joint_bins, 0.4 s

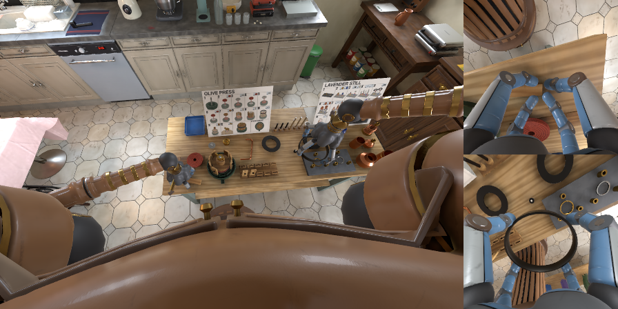R joints 80 104 -131 129 74 -49 -146, 421 -463 1022, 0 0 -100, -96 -27 0, 140, tips 0 -79 179, 79 0 179, 0 80 179, -80 0 179. L joints 75 59 -135 120 38 -75 5, 390 241 816, 0 0 -100, -49 87 0, 30, tips 0 23 175, 26 5 176, -5 -26 176, -19 0 173. Torso joints 521. Base. Camera 95 -8 1743, 42 -5 -91, -11 -99 0

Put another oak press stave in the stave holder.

128 128 128 128 128 128 128 163 128 128 128 128 128 128 128 128 128 128 128 128 131 132 128 127 131 132 124 39 128 132 129 133 129 130 127 123 130 123 128 130 128 128 128 128
